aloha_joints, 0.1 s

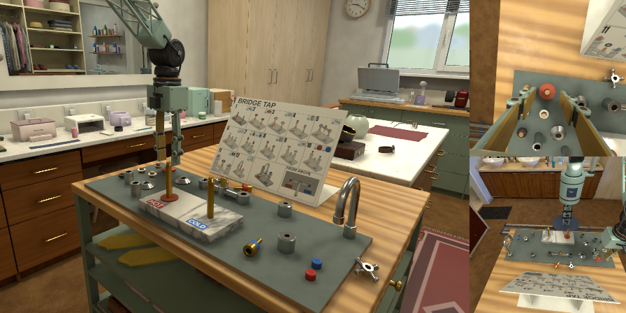R joints -7 60 73 0 49 8, 976 121 931, -2 0 -100, -1 -100 0, 63. Torso joints 233. Camera 323 -681 1257, 75 59 -30, 63 -78 4
[-0.128, 1.039, 1.270, -0.003, 0.853, 0.139, 0.36, 0.233]

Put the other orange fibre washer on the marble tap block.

[-0.128, 1.033, 1.286, 0.002, 0.825, 0.136, 0.36, 0.233]
